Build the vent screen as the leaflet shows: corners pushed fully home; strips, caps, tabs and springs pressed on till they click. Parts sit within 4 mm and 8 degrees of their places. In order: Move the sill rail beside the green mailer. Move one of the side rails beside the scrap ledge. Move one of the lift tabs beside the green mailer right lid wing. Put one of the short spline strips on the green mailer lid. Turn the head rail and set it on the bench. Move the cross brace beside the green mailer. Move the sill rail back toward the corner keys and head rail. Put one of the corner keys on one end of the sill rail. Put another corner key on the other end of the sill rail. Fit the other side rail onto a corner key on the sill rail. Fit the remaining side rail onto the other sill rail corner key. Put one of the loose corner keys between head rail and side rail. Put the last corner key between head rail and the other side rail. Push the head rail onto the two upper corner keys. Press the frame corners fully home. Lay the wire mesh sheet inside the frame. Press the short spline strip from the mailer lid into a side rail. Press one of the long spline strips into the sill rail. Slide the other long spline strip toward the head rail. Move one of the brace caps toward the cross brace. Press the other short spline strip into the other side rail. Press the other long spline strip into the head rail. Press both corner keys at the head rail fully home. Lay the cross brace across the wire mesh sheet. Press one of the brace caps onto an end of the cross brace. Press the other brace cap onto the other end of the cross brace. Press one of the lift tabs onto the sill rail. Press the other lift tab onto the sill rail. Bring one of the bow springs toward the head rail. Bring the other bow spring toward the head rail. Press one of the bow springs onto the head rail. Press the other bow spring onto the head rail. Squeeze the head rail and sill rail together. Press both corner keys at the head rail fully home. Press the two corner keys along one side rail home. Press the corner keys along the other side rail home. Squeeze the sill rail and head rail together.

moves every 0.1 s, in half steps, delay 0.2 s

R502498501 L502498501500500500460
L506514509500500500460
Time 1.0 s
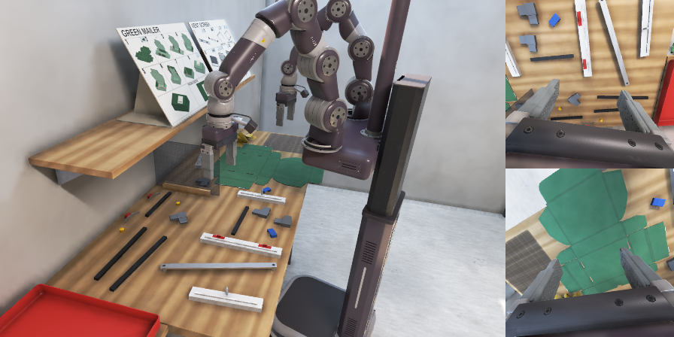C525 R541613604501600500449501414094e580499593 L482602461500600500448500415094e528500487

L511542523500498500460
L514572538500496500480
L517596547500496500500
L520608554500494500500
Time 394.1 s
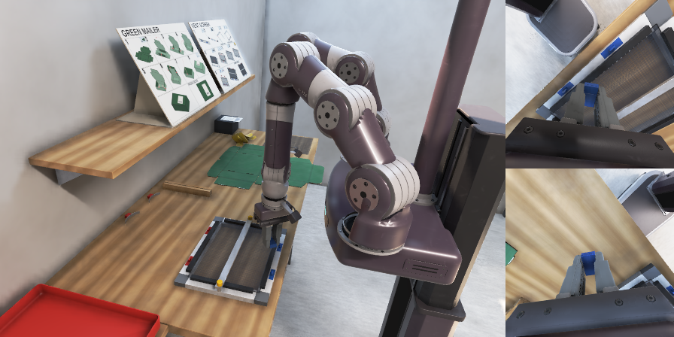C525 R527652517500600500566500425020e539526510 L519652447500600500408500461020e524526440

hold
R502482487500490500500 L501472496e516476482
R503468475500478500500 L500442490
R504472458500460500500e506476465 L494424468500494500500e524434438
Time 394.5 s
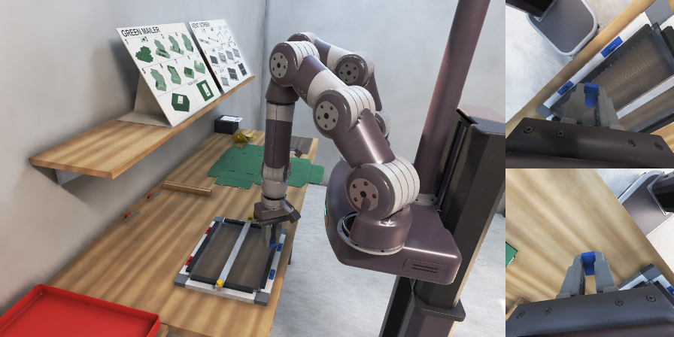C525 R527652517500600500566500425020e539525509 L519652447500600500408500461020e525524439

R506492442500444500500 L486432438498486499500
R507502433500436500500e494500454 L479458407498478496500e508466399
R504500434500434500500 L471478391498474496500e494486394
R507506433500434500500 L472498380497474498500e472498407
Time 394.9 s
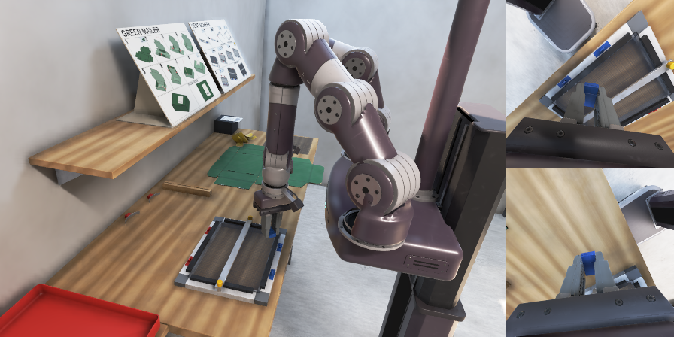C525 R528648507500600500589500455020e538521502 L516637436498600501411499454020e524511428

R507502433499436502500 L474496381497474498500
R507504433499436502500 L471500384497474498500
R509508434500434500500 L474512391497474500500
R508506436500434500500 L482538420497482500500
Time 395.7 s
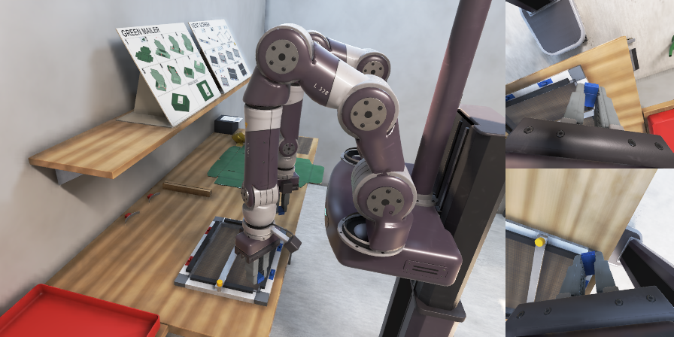C525 R530650481500600501592500540020e540524480 L508644402501600502427502432020e512519400

R508508436500436500500
R509506434499436502500
R512508437497436500500 L507498500
R510516443498440499500
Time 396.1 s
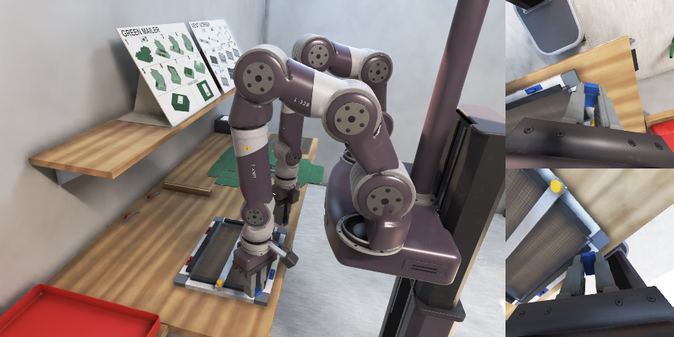C525 R530651469500600501563499578020e541525469 L506651400500600500427500431020e507524400

R506524452498450499500
R503534470497470500500
R502538487499488502500
R503526500
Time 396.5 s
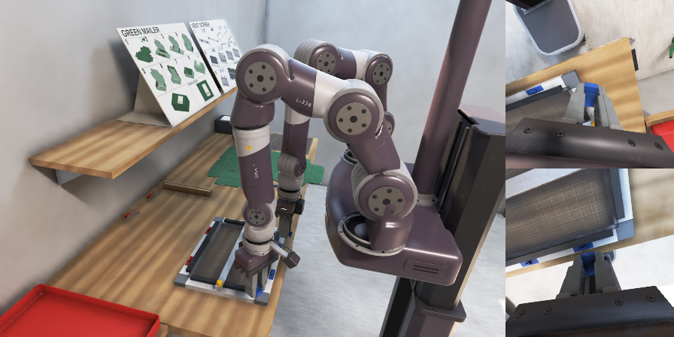C525 R531655457500600500528500596020e539530460 L507651400500600500427500431020e507525400

hold
R502498501500500500500
hold
hold
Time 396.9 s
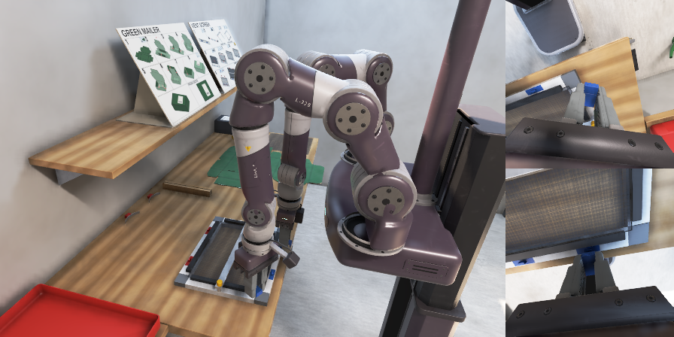C525 R531660457500600500526500597020e540533460 L507651400500600500427500431020e507525400

hold
hold
R503500502
L503498502
hold
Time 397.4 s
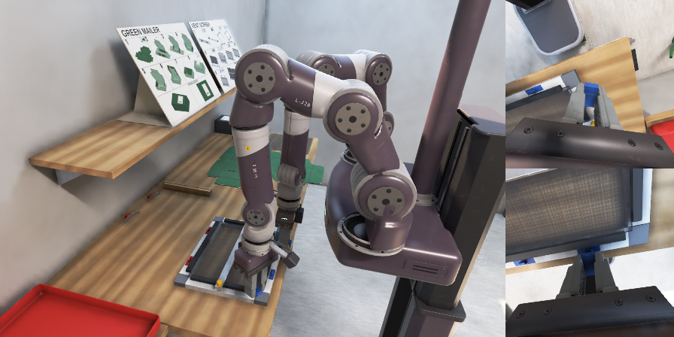C525 R531660457500600500526500597020e540533460 L507651400500600500427500431020e507525400

hold
hold
R500504500500498500500
R500508500
R500508500500498500500
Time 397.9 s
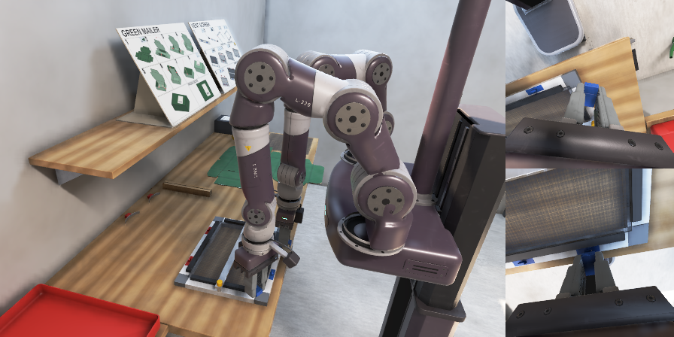C525 R531660457500600500526500597020e540534460 L507651400500600500427500431020e507524401

R500506500
R502504501
R502502501
R503502500
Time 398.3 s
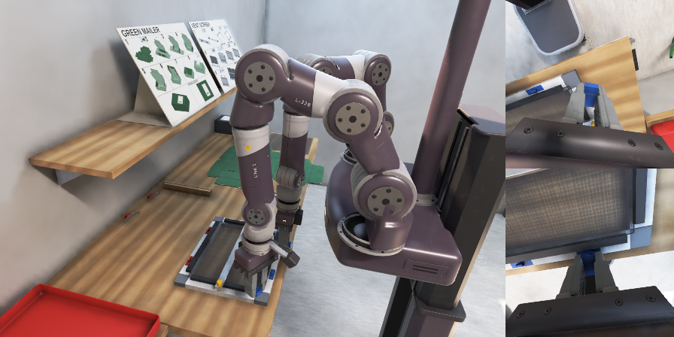C525 R531662457500600500525500597020e539535460 L507651400500600500427500431020e507524401

R503504500
R502506501
R503508500
hold
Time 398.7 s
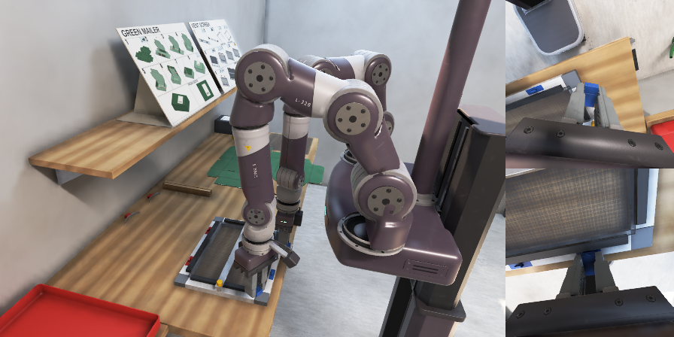C525 R531662457500600500525500597020e539536460 L507651400500600500427500431020e507524401

hold
R502500501
hold
hold
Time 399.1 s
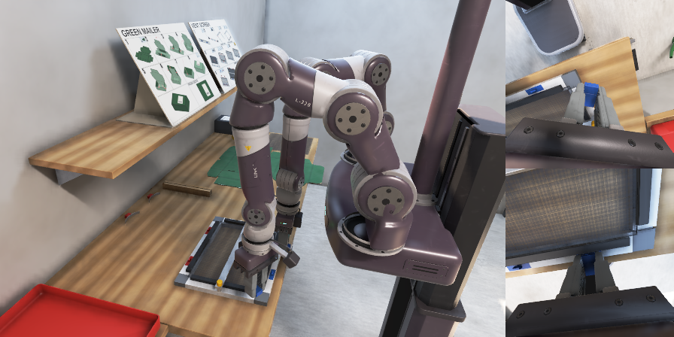C525 R531664457500600500525500597020e539537460 L507651400500600500427500431020e507524401

R502504501
R502508501
R502512501
R502516501
R502520501498500499500
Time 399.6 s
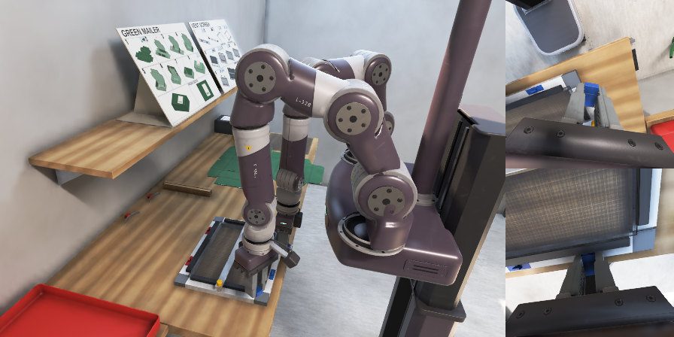C525 R531664457500600500525500597020e539537460 L507651400500600500427500431020e507525401

R502522501
hold
hold
R502516501
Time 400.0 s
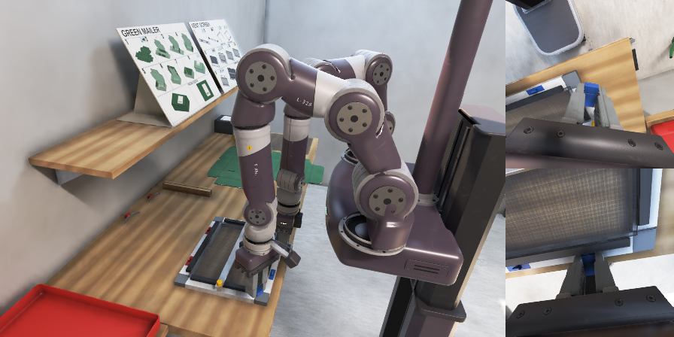C525 R531664457499600500525500597020e539537461 L507651400500600500427500431020e507525401

R502508501
R503504500500500500500
R503498500502500501512
hold
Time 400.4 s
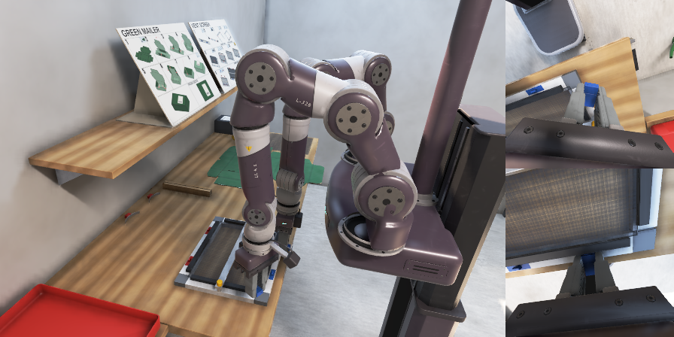C525 R531664457500600500525500597020e539537460 L507651400500600500427500431020e507525401

R503498500499500502500
R502498501
R502496501
R502482501
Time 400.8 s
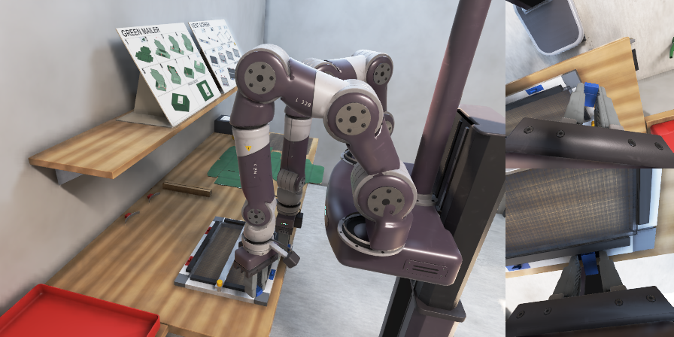C525 R531664457499600500525500597032e541537461 L507651400500600500427500431020e507524401

R502468501
R502464501
R504472501
R503484500
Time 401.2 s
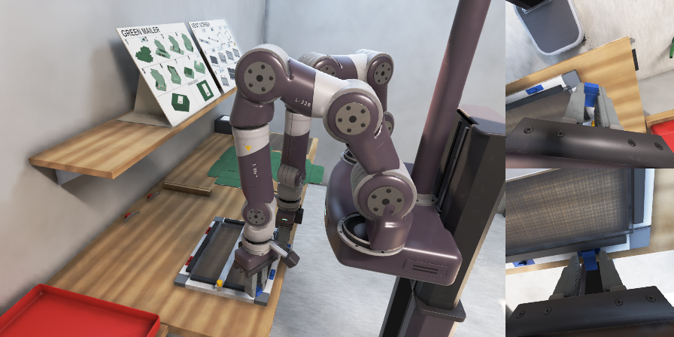C525 R531659457499600500525501597032e541532461 L507651400500600500427500431020e507524401

hold
hold
hold
hold
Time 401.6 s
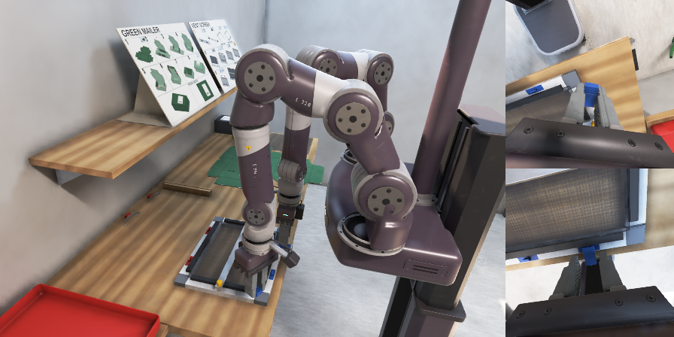C525 R531657457499600500525500597032e541530461 L507651400500600500427500431020e507524401

R503484517500508500500 L505482504500510500500
R503470540500518500500 L508470509500524500500
R504474572500534500500 L514476518500544500500
R505488598500548500500 L519490524500560500500
R502494611500554500500 L520500527500568500500
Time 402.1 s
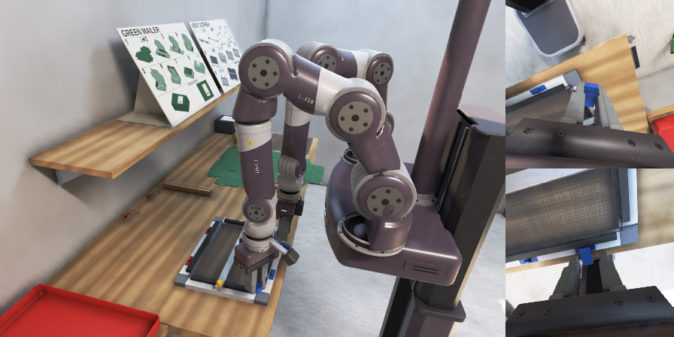C525 R531653462499600500533501594032e541526467 L508647401500600500420500440020e510521402

R501494613500554500500 L518504526500570500500
R501496603503550500500 L519504524500570500500
R502496588503544500500 L521504523500568500500
R503496570503534500500 L521504523500568500500
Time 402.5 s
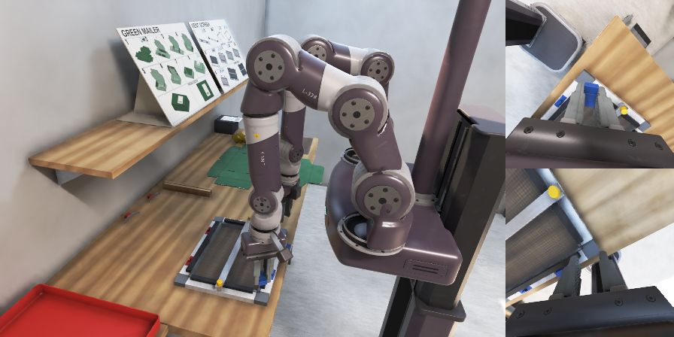C525 R531652484499600498565502576032e540525486 L511648407500600500401500485020e512521408

R502496551503526500500 L521506523501570498500
R500496530503514500500 L519506524501570498500
L518506523503570500500
L519504521502568501500
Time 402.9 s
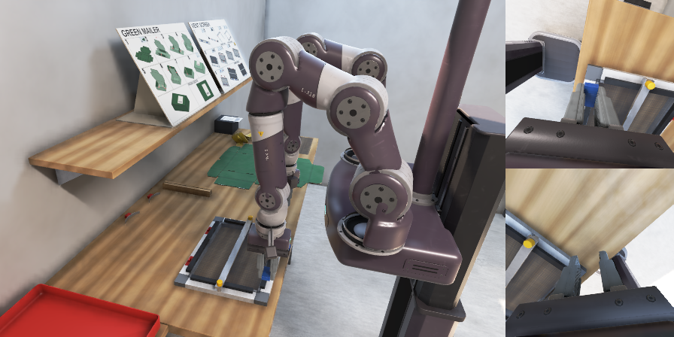C525 R532652497499600499581501559032e541525495 L515649412500600500406500534020e514523414

L521504523500568500500
L519504524500570500500
L519506524501570498500
L519506524503568500500
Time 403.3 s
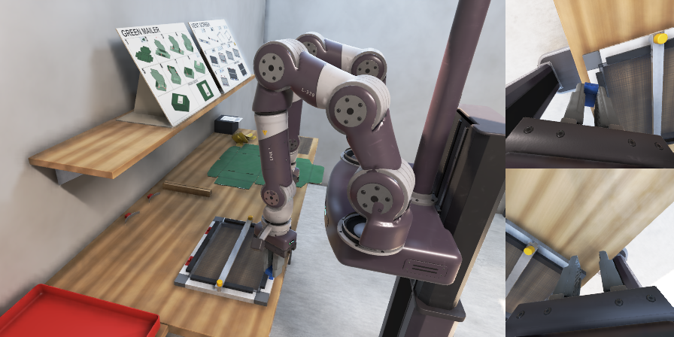C525 R532651497499600500581501559032e541525495 L519650417500600499434500575020e517524420

L519506521503568500500
L519506521500570500500
L519508521500568500500
L519512521500562500500
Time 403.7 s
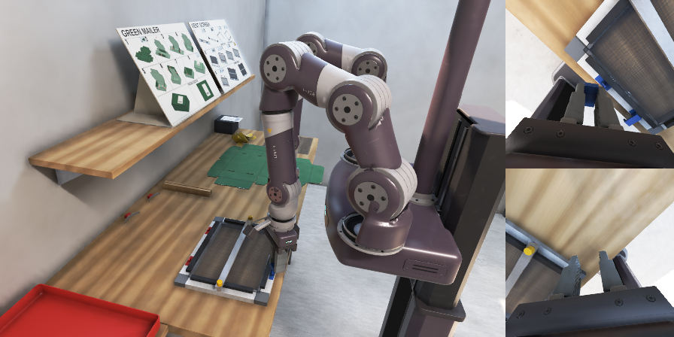C525 R531651498499600500581500559032e541525495 L523652423500600500478500598020e520525426

L516516519501552498500
L510528510501534498500
L505536504502518501500e483540523
L503526500502506501500e487530518
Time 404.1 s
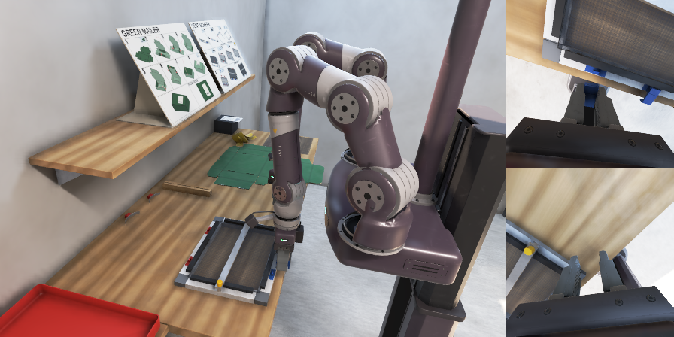C525 R532651498499600500581500559032e541525495 L526655427500600499520501598020e522530432

Le495512506
hold
hold
hold
